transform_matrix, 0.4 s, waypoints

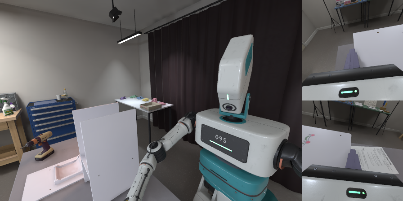R 808 -35 108, 87 2 -49, 6 -100 6, 0. L 756 396 110, 85 15 -50, 14 -99 -5, 0. Base. Camera 654 275 703, -50 -84 -22, -86 51 -3
right matrix: 0.489 0.057 0.870 0.808 0.077 -0.997 0.023 -0.035 0.869 0.056 -0.492 0.108; gripper: 0.000
left matrix: 0.499 0.144 0.854 0.756 0.032 -0.988 0.149 0.396 0.866 -0.047 -0.498 0.110; gripper: 0.000
base: 0.000 0.000 0.000

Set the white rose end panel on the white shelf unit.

right matrix: 0.477 0.127 0.870 0.801 0.066 -0.992 0.109 0.000 0.876 0.005 -0.482 0.153
left matrix: 0.480 0.091 0.872 0.760 0.044 -0.996 0.080 0.367 0.876 0.000 -0.482 0.153
